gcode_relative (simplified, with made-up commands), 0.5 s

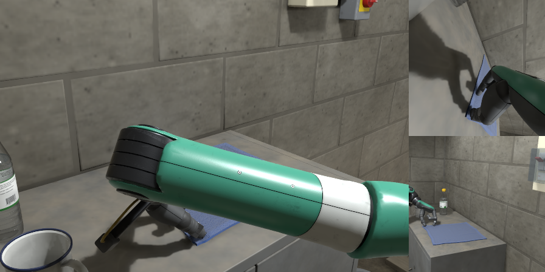R 617 271 19, -8 -61 -79, 99 -16 3, 23, tips 20 28 153, 22 88 155, 8 54 93. Camera 158 631 400, 71 -61 -35, -65 -76 1

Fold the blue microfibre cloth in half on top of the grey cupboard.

G91 G1 X11.7 Y-2.2 Z-0.3 A0.0 B0.0 C0.0 S13.0
M100 (thumb) -0.2 3.8 0.0
M100 (index) 0.4 -5.3 -0.1
